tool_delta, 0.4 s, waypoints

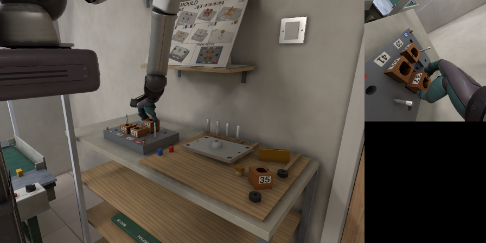R -138 292 970, 24 92 32, -72 -6 69, 44, tips 15 16 124, 24 75 125, 6 75 125, -10 43 56, -22 42 51. Base. Camera 380, 0 29 96, 100 1 0

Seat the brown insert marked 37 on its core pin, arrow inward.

R500501500498499501485t501536489i497482496m499482494r501500500l500500500 B500500500
